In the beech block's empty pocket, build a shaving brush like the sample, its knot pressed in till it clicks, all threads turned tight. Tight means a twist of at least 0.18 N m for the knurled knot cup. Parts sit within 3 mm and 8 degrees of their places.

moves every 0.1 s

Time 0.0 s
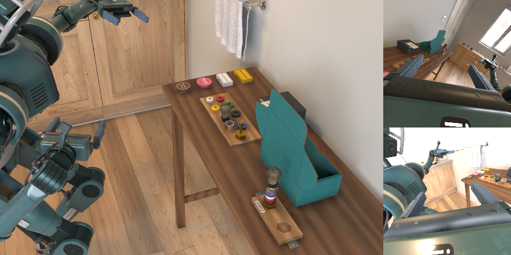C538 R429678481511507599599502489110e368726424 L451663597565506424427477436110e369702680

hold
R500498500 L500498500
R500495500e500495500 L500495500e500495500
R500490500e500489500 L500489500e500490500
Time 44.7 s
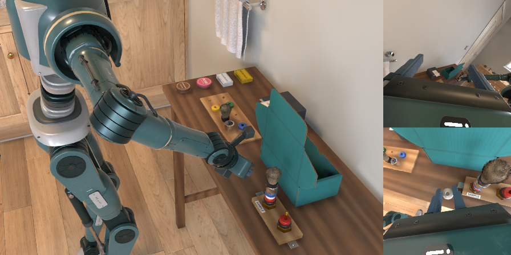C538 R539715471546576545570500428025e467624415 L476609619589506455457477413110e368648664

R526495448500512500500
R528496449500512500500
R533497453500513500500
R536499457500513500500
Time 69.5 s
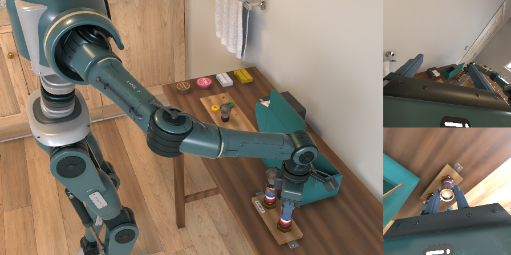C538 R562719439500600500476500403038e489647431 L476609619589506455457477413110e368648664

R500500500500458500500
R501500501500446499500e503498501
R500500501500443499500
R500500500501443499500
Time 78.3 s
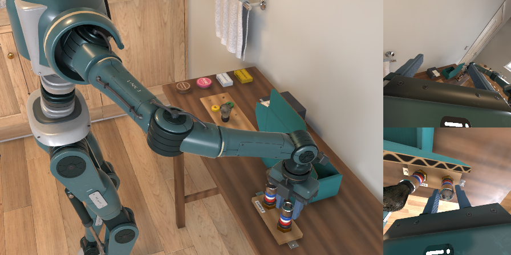C538 R562719440500600500576500434039e489646431 L476609619589506455457477413110e368648664

R500500500500490500461
R500500500500520501500
R500501500500543501500
R500501500499555501500
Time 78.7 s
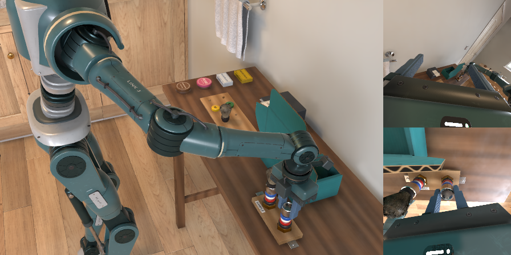C538 R562719440500600500557500418031e489646431 L476609619589506455457477413110e368648664

R500501500499556501500
R500501500499556501500
R499501500500552501500e500497499
R499501500500534501500
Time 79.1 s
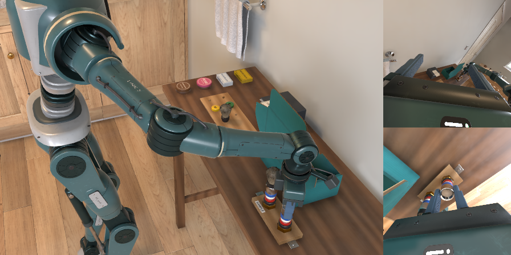C538 R562719440501600500476500403031e489646431 L476609619589506455457477413110e368648664

R499501500500510501510
R499501500500481500508
R500501500500458500500
R500499500501446499500
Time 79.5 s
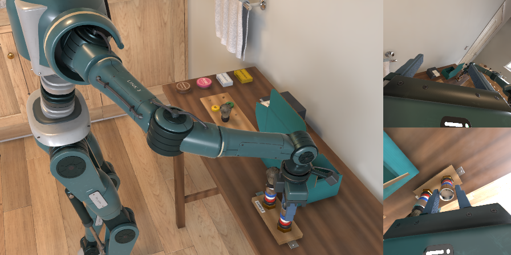C538 R562720439500600500510500400039e489646431 L476609619589506455457477413110e368648664

R501499500501443499500
R500500500501444499500
R500500500500448500500
R500500500500466500500
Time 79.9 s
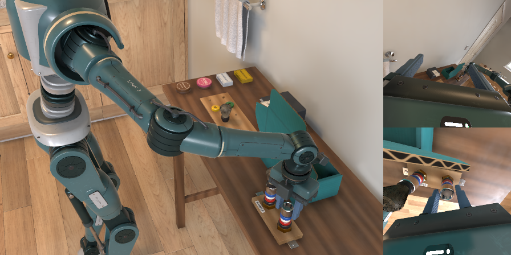C538 R562720439500600500575500434039e489646431 L476609619589506455457477413110e368648664

R500500500500490500461
R500500500500520500500
R500500500500542500500
R500500500500554501500
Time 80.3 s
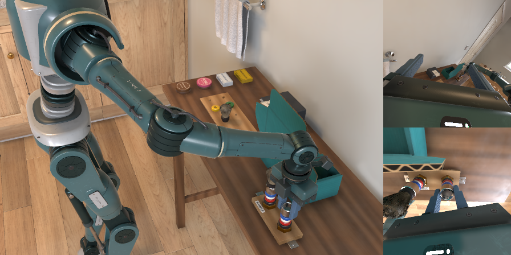C538 R562720440500600500549500413031e489646431 L476609619589506455457477413110e368648664

R500500500499556501500
R500500500499557501500
R500500500499552501500
R500500500500534501500
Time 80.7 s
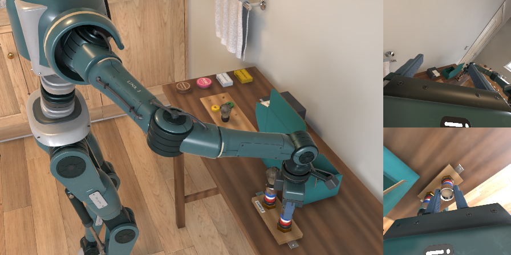C538 R562720440500600500476500403031e489646431 L476609619589506455457477413110e368648664

R500500500500514500500
hold
hold
R500500500500478500510
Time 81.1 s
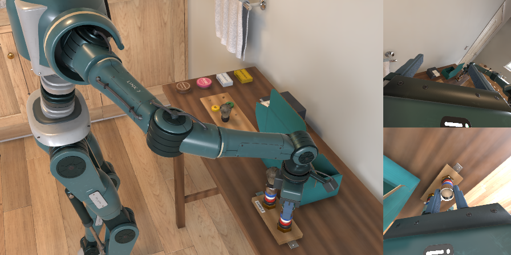C538 R562720440501600500470500404031e489646431 L476609619589506455457477413110e368648664

R500500500500455500508
R500500500500444500500
R500500500501444499500
R500500500501444499500
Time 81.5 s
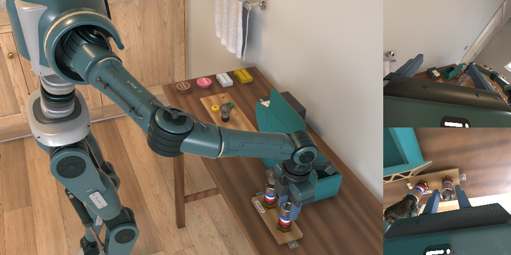C538 R562720440500600500539500408039e489647431 L476609619589506455457477413110e368648664

R500500500501448499500
R500500500500465499500
R500500500500490500461
R500500499500520501500e502497501
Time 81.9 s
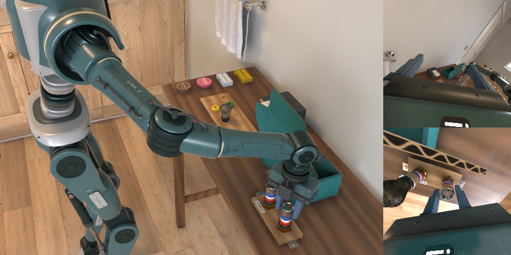C538 R562720440500600500576500435033e489647431 L476609619589506455457477413110e368648664

R500500500500543501500
R500500500499554501500
R500500500499556501500
R500500500499556501500
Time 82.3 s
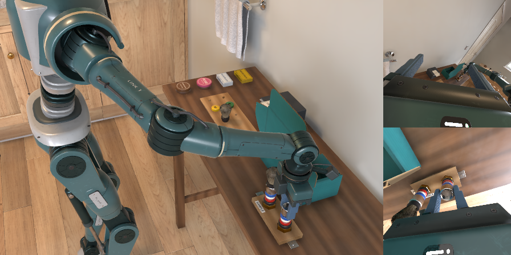C538 R562720440500600500511500401031e489646431 L476609619589506455457477413110e368648664

R500500500499553501500
R499500500499535500500
R499500500499510500510
R499500499500480500508
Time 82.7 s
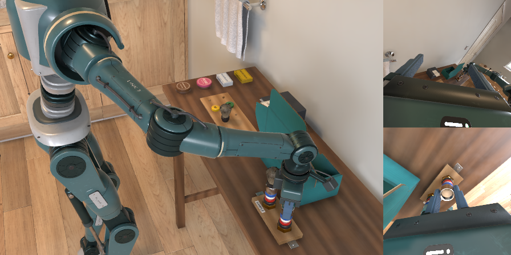C538 R562720440501600500472500404032e489646431 L476609619589506455457477413110e368648664

R500500499501457500500
R501500500501446500500
R500500501501444499500
R500500501501444499500
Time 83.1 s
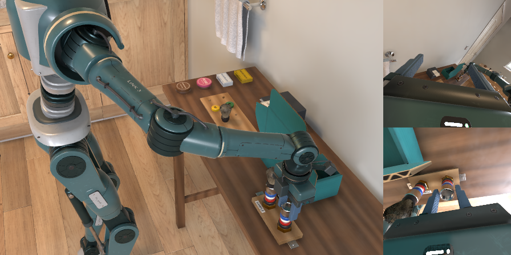C538 R562720440500600500539500408039e489646431 L476609619589506455457477413110e368648664

R500500500500448499500
R500500500500466500500
R500500500500489500461
R500500500500520500500
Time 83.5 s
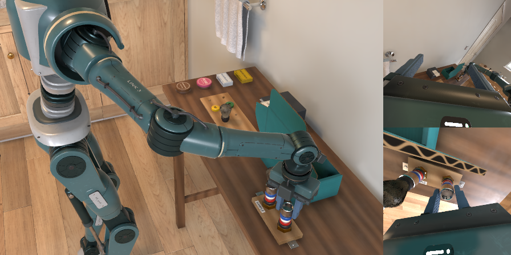C538 R562720440500600500576500435032e489646431 L476609619589506455457477413110e368648664

R500500500500543500500
R500500500499554501500
R500500500499556501500
R500500500499556501500
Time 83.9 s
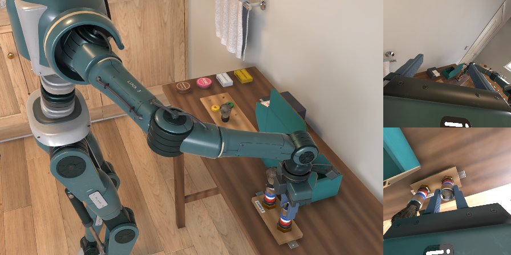C538 R562720440500600500511500401031e489647431 L476609619589506455457477413110e368648664

R500500499499552501500
R500500499500534501500
R499500500500511501510
R499500500500481500508
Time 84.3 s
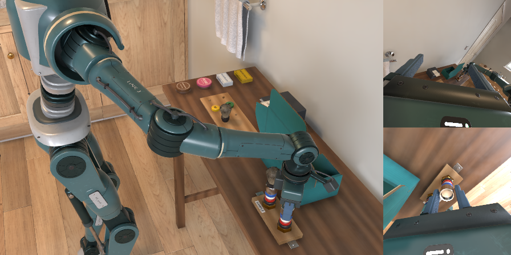C538 R562720440500600500474500403041e489647431 L476609619589506455457477413110e368648664

R500500500500457499500e502497500
R500500500500445499500
R500500500501444499500
R500500500501444499500
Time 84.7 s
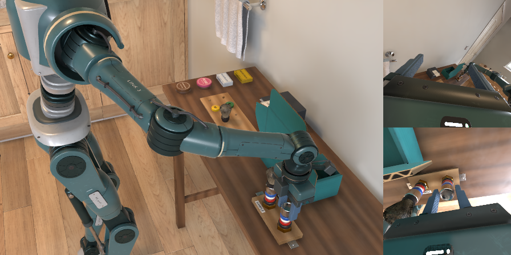C538 R562720440500600500548500412039e489646431 L476609619589506455457477413110e368648664

R500500500501448499500
R500500500500466500500
R500500500500490500461
R500500500500520500500
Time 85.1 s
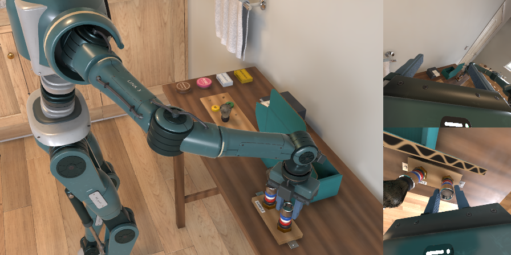C538 R562720440500600500576500434032e489646431 L476609619589506455457477413110e368648664

R500500500500543501500
R500500500499554501500
R500500500499556501500
R500500500499556501500
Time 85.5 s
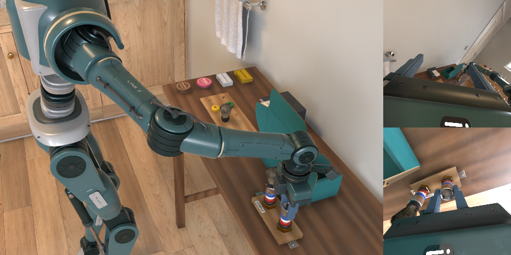C538 R562720440500600500511500401031e489646431 L476609619589506455457477413110e368648664

R500500500499553501500
R500500500499534501500
R499500500500510500510
R499500500500480500508
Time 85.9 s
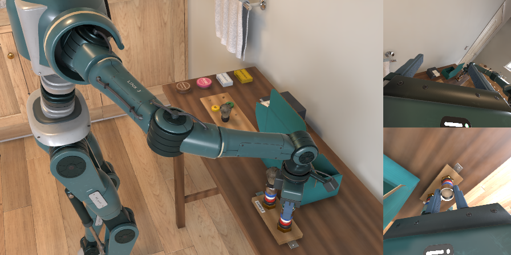C538 R562720440500600500475500403035e489647431 L476609619589506455457477413110e368648664

R500500500501457500500
R501500500501446499500
R500500500501444499500
R499500500500443499500
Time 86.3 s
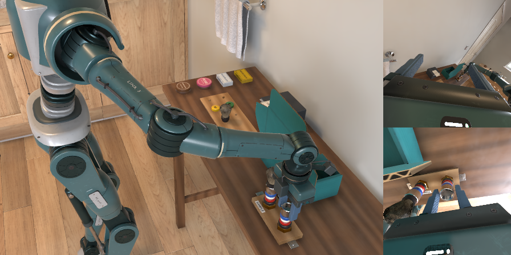C538 R562720440500600500548500412039e489647431 L476609619589506455457477413110e368648664

R500500500501448499500
R500500500501466500500
R500500500500490500461
R500500500499520500500e502498500
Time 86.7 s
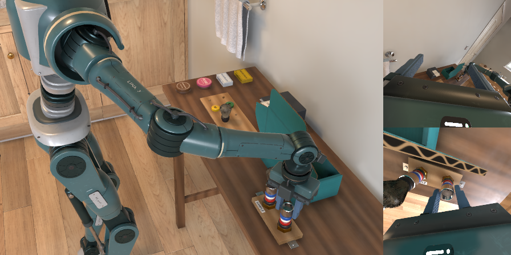C538 R562720440500600500576500435032e489647431 L476609619589506455457477413110e368648664

R500500499499543501500
R500500500500554501500
R500500500499556501500
R500500500499557501500
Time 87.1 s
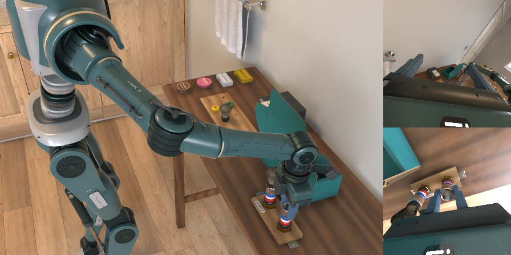C538 R562720440500600500511500401031e489646431 L476609619589506455457477413110e368648664

R500500500499553501500
R499500499499534501500
R499500499499514501500
hold
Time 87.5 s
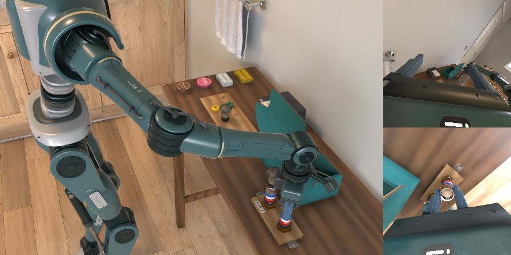C538 R562720440500600500470500404031e489647431 L476609619589506455457477413110e368648664

R499500500500500500500
hold
hold
R500500500500478501510
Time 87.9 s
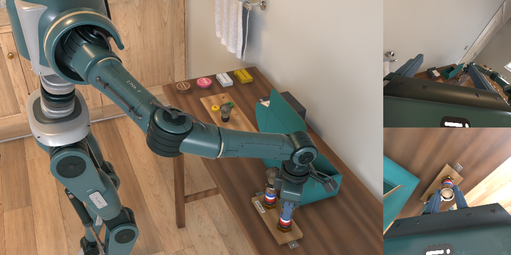C538 R562720440501600500473500404031e489646431 L476609619589506455457477413110e368648664

R500500500500455500508
R500500500500444499500
R500500500501444499500
R500500499501444500500
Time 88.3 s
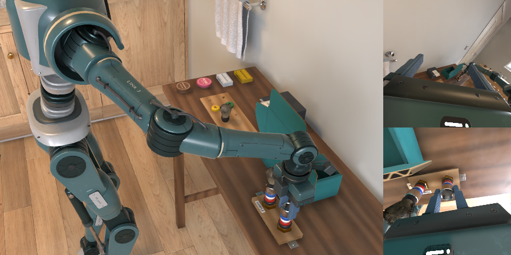C538 R562720440500600500539500408031e489647431 L476609619589506455457477413110e368648664

R500500500501448500500
R500500500500466499500
R500500500500489499461
R500500500500520500500
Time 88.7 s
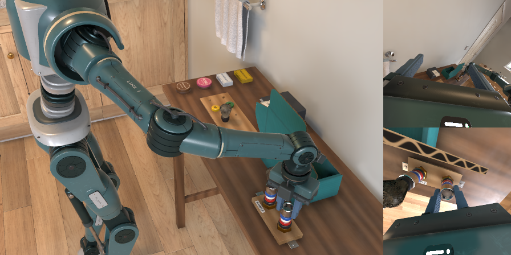C538 R562720439500600500576500435031e489647431 L476609619589506455457477413110e368648664

R500500500500543501500
R500501500499555501500e503498501
R500501500499556501500
R500501500499556501500
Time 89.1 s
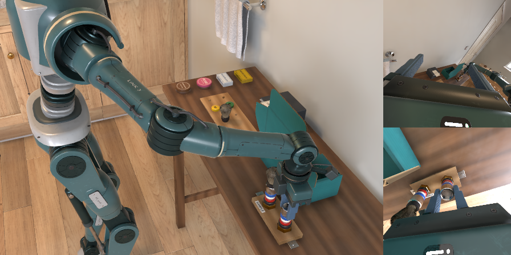C538 R562720440500600500511500401031e489646431 L476609619589506455457477413110e368648664

R500501500499553501500
R500501500499534501500
R500501500500510500510
R500501500500480500508
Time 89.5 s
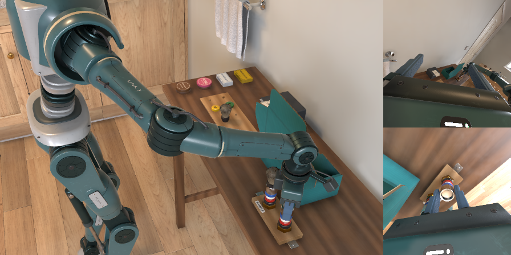C538 R562720440500600500475500403039e489646431 L476609619589506455457477413110e368648664

R500500500501457500500
R500499500501446499500
R500499500501444499500
R500500500501444499500
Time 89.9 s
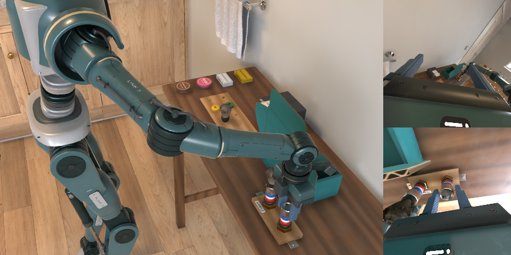C538 R562720439500600500548500412039e489646431 L476609619589506455457477413110e368648664

R500500500501448499500
R500500500500466499500
R500500500500490500461
R500500500500520501500
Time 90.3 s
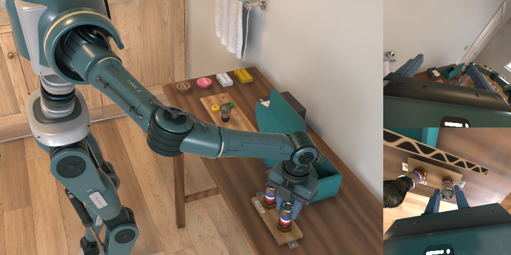C538 R562720440500600500578500437034e489646431 L476609619589506455457477413110e368648664

R500500500500543501500
R500500500499554501500
R500500500499556501500
R500500500499557501500
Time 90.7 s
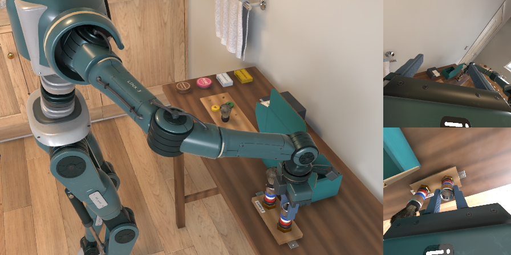C538 R562720440500600500520500402031e489647431 L476609619589506455457477413110e368648664

R500500500499553501500
R500500500499534501500
R500500500500510500510
R499500500500480500508
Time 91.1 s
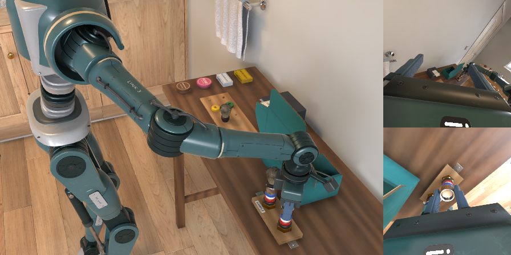C538 R562720440500600500475500403038e489647431 L476609619589506455457477413110e368648664

R499500499500457499500
R500500500501446499500
R500500500501444499500e502497500
R500500500501444500500
